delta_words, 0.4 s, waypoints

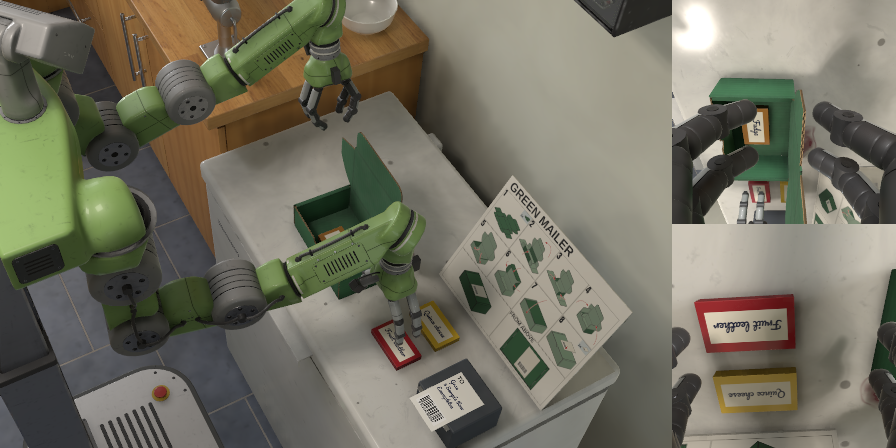R 140 1534 997, 0 100 1, -46 -1 89, 126, tips 19 -71 146, 18 71 147, -18 71 147, -18 -71 146. L 22 1392 1374, 9 98 -19, 90 0 44, 37, tips 19 27 147, 18 -26 147, -18 -26 146, -18 26 146. Base. Camera 1623, 2 79 62, 100 -2 0

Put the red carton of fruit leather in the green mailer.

R right 16 down 24 near 34 ccw 2 close 1t500499500i500500500m500500500r500500500 L right 0 ccw 1 open 1t500500499i500499501m500500500r500500500 B500500500
